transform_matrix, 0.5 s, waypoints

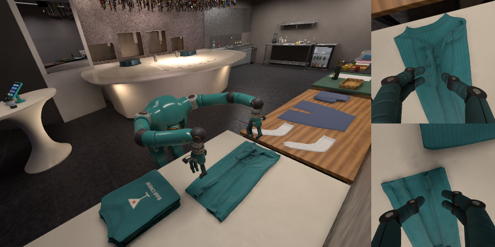R 626 -207 146, -3 0 -100, -99 14 3, 33, tips 0 -25 145, 12 25 146, -12 25 147. L 644 273 151, 4 1 -100, 96 -28 4, 32, tips 0 25 145, 12 -24 147, -12 -24 146. Base. Camera 1101 -626 788, -70 53 -48, 63 77 -6
right matrix: -0.142 -0.989 -0.033 0.626 -0.990 0.142 0.000 -0.207 0.005 0.032 -0.999 0.146; gripper: 0.033; thumb: 0.000 -0.025 0.145; index: 0.012 0.025 0.146; middle: -0.012 0.025 0.147
left matrix: 0.278 0.960 0.044 0.644 0.960 -0.279 0.013 0.273 0.025 0.038 -0.999 0.151; gripper: 0.032; thumb: 0.000 0.025 0.145; index: 0.012 -0.024 0.147; middle: -0.012 -0.024 0.146
base: 0.000 0.000 0.000

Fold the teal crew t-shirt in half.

right matrix: -0.177 -0.984 -0.007 0.622 -0.984 0.177 -0.006 -0.202 0.008 0.006 -1.000 0.160; index: 0.012 0.025 0.147; middle: -0.012 0.025 0.146
left matrix: 0.335 0.939 0.080 0.644 0.942 -0.337 0.009 0.272 0.035 0.073 -0.997 0.160; gripper: 0.031
